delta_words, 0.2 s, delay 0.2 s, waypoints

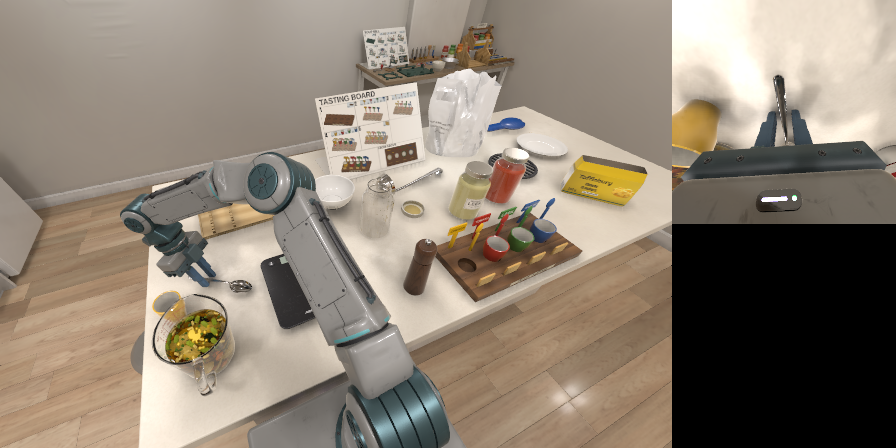R -340 627 446, 34 94 -9, 26 0 97, 21. Base. Head -24 44. Camera 642, 0 69 72, 100 0 0

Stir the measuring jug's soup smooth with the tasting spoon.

R right 0 tipaway 0 close 21 B500500500
